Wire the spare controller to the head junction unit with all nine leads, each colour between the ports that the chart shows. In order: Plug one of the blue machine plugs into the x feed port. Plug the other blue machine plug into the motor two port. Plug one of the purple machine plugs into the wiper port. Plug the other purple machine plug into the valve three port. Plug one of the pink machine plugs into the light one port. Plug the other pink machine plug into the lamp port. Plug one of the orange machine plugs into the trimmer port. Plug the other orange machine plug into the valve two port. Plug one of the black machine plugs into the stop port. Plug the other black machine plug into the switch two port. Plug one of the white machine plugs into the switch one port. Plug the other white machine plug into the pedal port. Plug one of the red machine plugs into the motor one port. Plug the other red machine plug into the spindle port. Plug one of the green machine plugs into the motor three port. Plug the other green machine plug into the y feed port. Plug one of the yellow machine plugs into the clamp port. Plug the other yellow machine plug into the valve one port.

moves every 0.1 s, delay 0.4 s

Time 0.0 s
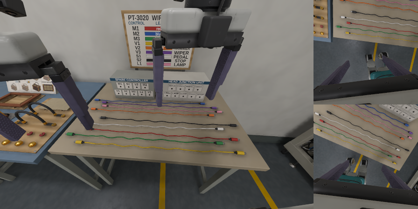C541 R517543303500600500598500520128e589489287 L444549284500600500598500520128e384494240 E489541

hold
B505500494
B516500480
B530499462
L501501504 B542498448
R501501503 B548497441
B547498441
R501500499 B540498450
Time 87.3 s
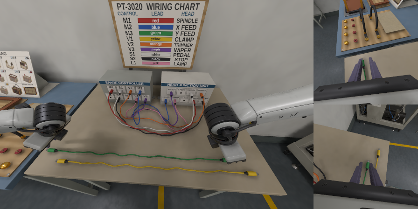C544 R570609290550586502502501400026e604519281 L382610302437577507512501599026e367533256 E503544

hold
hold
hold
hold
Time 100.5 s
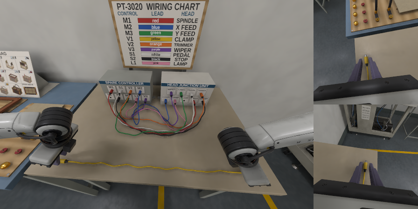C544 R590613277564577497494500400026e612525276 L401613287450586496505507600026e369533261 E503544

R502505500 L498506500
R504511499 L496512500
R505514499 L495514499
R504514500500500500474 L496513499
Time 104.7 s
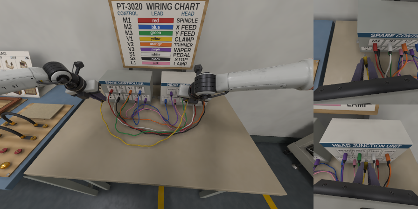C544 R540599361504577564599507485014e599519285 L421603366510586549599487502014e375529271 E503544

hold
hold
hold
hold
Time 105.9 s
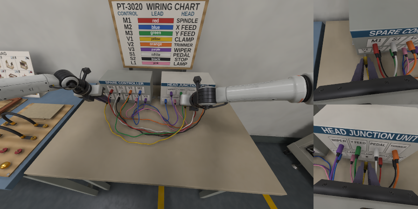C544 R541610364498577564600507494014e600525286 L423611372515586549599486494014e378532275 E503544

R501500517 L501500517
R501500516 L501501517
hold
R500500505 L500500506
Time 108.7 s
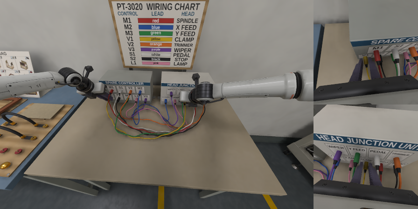C544 R541610370498577564600507494022e598525287 L423611376515586549599486494022e381533278 E503544

R500462480 L499469483
R502459479 L499464483
R508460476 L499462481
R517464472 L499464477
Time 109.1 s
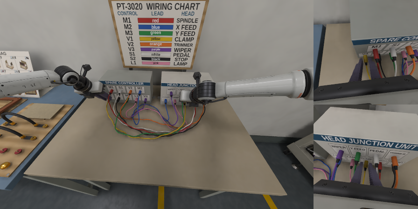C544 R541606366498577564600507494022e600523285 L423607373515586549599486494022e378532275 E503544

R526471469e528486466 L499468472
R531479467 L499472468
R532484469499500500540 L498478467499500500540
R528489474499500500540 L498484471499500500540
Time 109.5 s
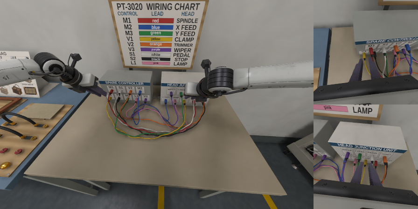C544 R543589357498576565600507494022e606513278 L422592365515586549599486494022e373528268 E503544

R521493481499501499540 L499490478499500500540
R514496488500501499540 L499495485499500500540
R508499493500500500540 L499497492499500500531
R504500497499500500531 L500499496
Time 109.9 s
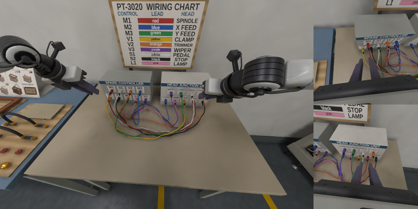C544 R555578343498576565600508495022e620511262 L421579352515586549599486494022e368527258 E503544

hold
hold
hold
hold
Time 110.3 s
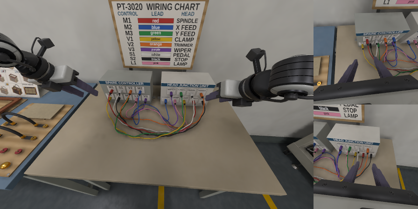C544 R562576337498576565600507494061e626514253 L421576345515586549599486494070e366528253 E503544

hold
hold
hold
L500500501
hold
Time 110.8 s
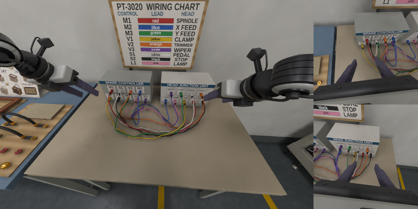C544 R562576337498577564600507494070e626513253 L421576345515586548599486494070e366528253 E503544

L500500501
hold
hold
hold
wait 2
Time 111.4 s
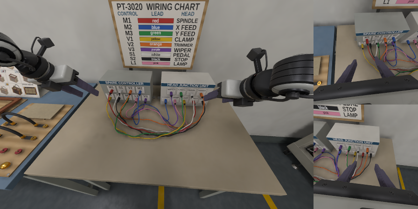C544 R562576337498577564600507494070e626513253 L421576345515586548599486494070e366528253 E503544

hold
hold
hold
hold
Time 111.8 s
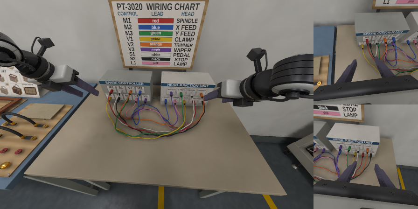C544 R562576337498577564600507494070e626513253 L421576345515586548599486494070e366528253 E503544

hold
hold
hold
hold
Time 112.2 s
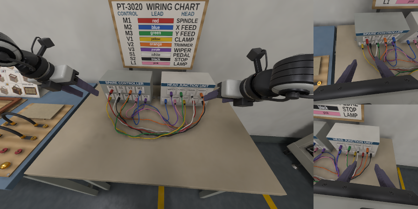C544 R562576337498577564600507494070e626513253 L421576345515586548599486494070e366528253 E503544

done
